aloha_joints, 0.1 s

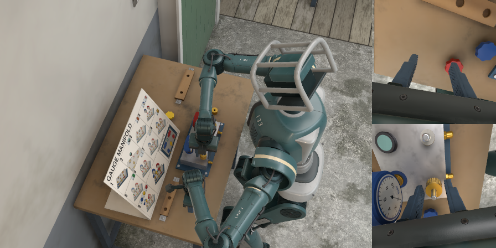R joints 81 2 -94 104 -99 88 5, 313 77 72, 0 0 -100, -99 -12 0, 36. L joints 106 77 -124 137 -102 74 -114, 295 285 62, 0 0 -100, 8 -100 0, 56. Torso joints 386. Base. Camera 80 984 1784, 17 -51 -85, -95 -30 -1
[1.843, 1.338, -2.169, 2.393, -1.778, 1.300, -1.997, 0.50, 1.421, 0.038, -1.637, 1.813, -1.732, 1.533, 0.095, 0.33, 0.386, 0.000, 0.000, 0.000]

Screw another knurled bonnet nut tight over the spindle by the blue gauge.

[1.843, 1.339, -2.169, 2.393, -1.778, 1.300, -1.998, 0.50, 1.434, 0.040, -1.649, 1.815, -1.721, 1.520, -0.165, 0.33, 0.386, 0.000, 0.000, 0.000]
